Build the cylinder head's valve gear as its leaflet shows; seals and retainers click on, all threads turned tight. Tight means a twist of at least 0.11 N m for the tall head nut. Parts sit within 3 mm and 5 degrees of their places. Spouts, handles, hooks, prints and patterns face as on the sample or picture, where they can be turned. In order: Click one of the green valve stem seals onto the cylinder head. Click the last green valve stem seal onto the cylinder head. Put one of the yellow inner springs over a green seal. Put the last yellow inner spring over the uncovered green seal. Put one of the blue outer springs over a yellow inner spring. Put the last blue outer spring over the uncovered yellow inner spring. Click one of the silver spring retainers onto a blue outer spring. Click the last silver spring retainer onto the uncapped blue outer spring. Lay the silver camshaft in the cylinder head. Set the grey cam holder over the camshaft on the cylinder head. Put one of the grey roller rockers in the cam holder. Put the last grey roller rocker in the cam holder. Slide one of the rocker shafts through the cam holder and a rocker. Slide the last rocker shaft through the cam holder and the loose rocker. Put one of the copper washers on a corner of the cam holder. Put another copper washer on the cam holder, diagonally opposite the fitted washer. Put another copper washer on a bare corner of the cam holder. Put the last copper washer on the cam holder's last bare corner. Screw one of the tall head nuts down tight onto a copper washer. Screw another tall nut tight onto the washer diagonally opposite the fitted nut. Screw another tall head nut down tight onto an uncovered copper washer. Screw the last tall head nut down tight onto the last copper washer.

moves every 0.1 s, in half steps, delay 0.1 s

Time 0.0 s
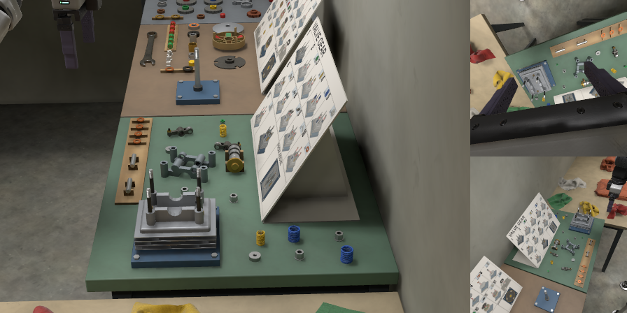C531 R427640576501600501509499600110e393618500

hold
R508508500500506500500
R521518501500514500460
R533544502500522500460
R542574502500530500460e519522493
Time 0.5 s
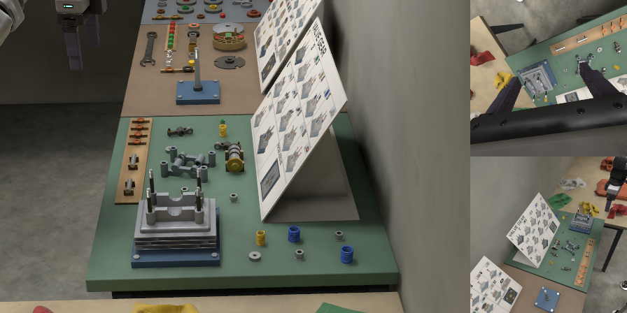C531 R429642576501600501513499599096e393618500

R544596503500534500460e530536488
R544602503500536500460e531536490
R542602504500536498472e537544491
R538602505500536498500e535542493
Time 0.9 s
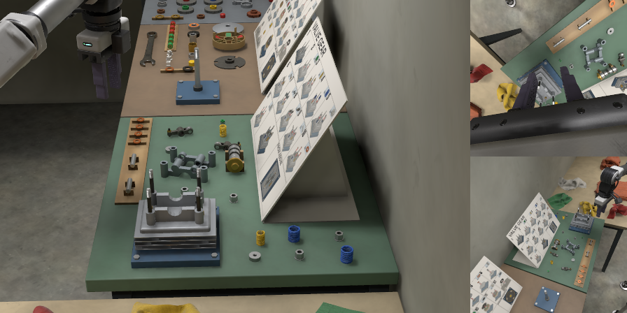C531 R439663577500600500539500592031e398624499

R538604503500536500500e539552492
R538604503500536500500e540556494
R538604503500536500500e534546497
R536602503500536498500
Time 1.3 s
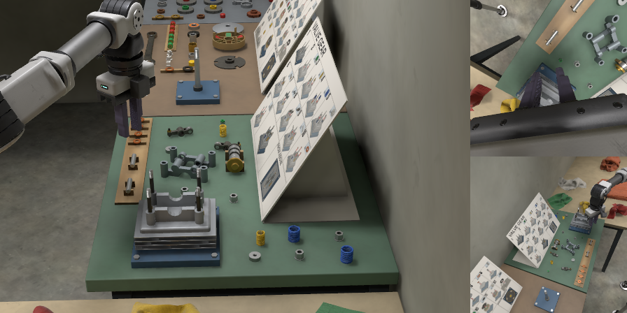C531 R448685578500600500562500579025e407634498

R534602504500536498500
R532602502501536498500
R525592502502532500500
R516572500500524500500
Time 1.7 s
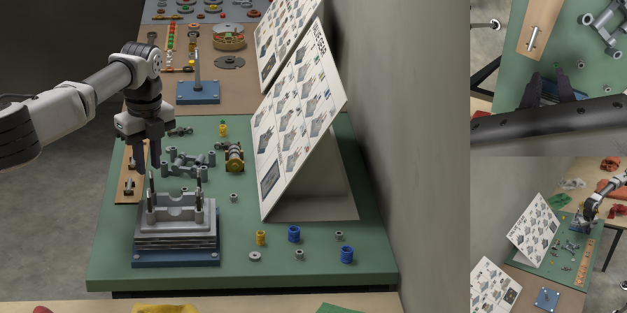C531 R455707578500600500580500560025e413641498

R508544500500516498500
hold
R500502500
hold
